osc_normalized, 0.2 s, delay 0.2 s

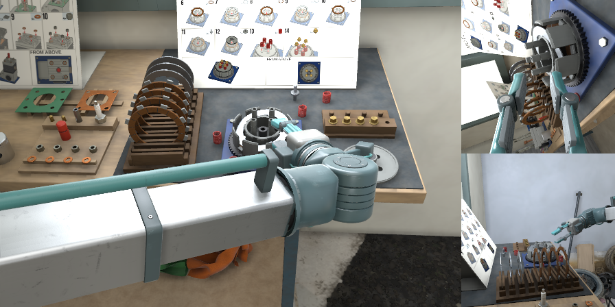R 582 -540 95, 87 36 -34, -34 -6 -94, 30. Base. Camera -12 -528 581, 74 10 -66, 9 -99 -5

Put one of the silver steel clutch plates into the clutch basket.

[0.032, 0.006, -0.001, 0.044, 0.203, -0.081, -0.60, 0.000, 0.000, 0.000]
